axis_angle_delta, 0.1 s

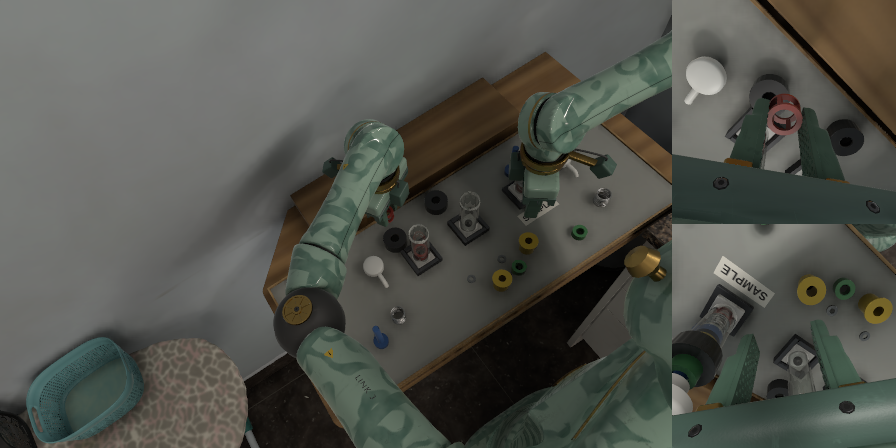R 406 -139 147, 0 1 -100, -76 65 1, 45. L 549 69 109, 0 1 -100, 50 -87 -1, 26. Base. Camera 112 248 978, 48 -9 -87, -50 -84 -19

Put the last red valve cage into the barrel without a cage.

right position: -2.1 -4.5 -1.2; rotation: -0.49 0.87 0.01 0.5
left position: -1.4 -4.2 2.2; rotation: -0.81 -0.57 -0.14 0.3; gripper: 2.3
base: 0.0 0.0 0.0
